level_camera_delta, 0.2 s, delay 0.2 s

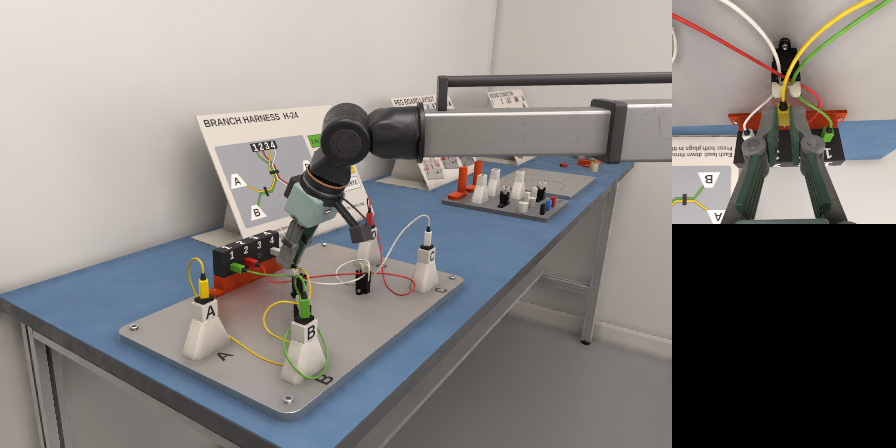R -67 306 820, -37 89 26, -57 0 -82, 10. Base. Camera 383, 1 29 96, 100 -2 0

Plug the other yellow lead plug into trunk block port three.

R495514501500500500490 B500500500
